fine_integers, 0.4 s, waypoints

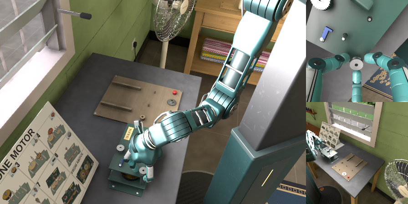R -10 377 97, 0 -1 -100, -58 -82 1, 33, tips 0 -25 153, 22 13 152, -22 12 153. Base. Camera -456 617 892, 63 -34 -70, -40 -91 9
-1031,37748,9699,29841,-9525,32,3339,0,-2499,15276,2168,1252,15214,-2162,1248,15265,0,0,0

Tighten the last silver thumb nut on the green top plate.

-906,37857,9618,31430,-269,-43,2318,0,-1899,15276,1768,1052,15274,-1662,948,15265,16,-9,-3
